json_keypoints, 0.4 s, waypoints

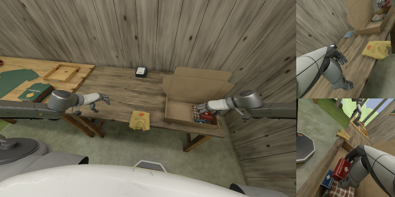R 514 -328 145, 8 1 -100, 8 100 2, 67, tips 12 9 134, 25 92 136, 7 93 135, -11 89 131. L 442 365 184, 8 -5 -100, -85 51 -9, 68, tips 12 -9 134, 25 -93 136, 7 -94 135, -12 -94 131. Base. Head 9 52. Camera 130 11 735, 61 9 -79, 15 -99 0
{"right": {"points": [504.1, -328.9, 264.1, 510.8, -371.3, 143.8, 517.8, -284.1, 145.2], "thumb": [11.7, 8.6, 134.0], "index": [25.0, 92.0, 135.6], "middle": [6.8, 92.7, 135.3], "ring": [-10.7, 88.9, 131.3]}, "left": {"points": [432.6, 370.9, 303.7, 404.3, 387.7, 180.1, 479.6, 342.3, 188.2], "thumb": [11.7, -8.7, 134.2], "index": [25.2, -92.9, 135.6], "middle": [7.0, -93.5, 135.2], "ring": [-11.5, -94.1, 131.2]}, "base": [0.0, 0.0, 0.000], "head": [0.150, 0.900]}

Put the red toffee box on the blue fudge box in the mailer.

{"right": {"points": [514.8, -338.1, 227.7, 525.3, -372.8, 107.6, 526.9, -300.3, 108.8], "thumb": [9.7, 18.7, 133.2], "index": [24.7, 85.6, 135.4], "middle": [6.6, 90.5, 135.0], "ring": [-10.2, 88.0, 131.2]}, "left": {"points": [432.5, 371.5, 303.5, 403.9, 388.2, 179.9, 479.6, 342.6, 188.1], "thumb": [11.9, -9.0, 134.2], "index": [25.1, -92.3, 135.6], "middle": [6.9, -93.7, 135.2], "ring": [-10.8, -94.1, 131.2]}, "base": [0.1, 0.1, 0.000]}
